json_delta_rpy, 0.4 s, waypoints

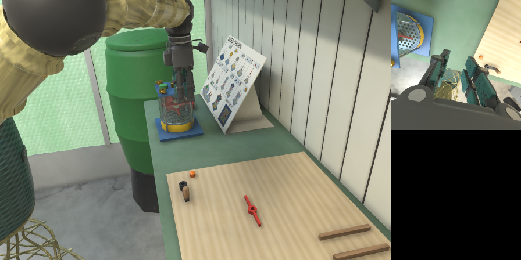R 681 -65 215, 0 -1 -100, -12 -99 1, 35. Base. Camera 445 -900 555, 26 84 -47, 94 -33 -6

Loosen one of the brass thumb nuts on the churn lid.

{"arm": {"position": {"x": 38.9, "y": 94.3, "z": 32.8}, "rotation": {"roll": 0.2, "pitch": 0.0, "yaw": -36.2}}}
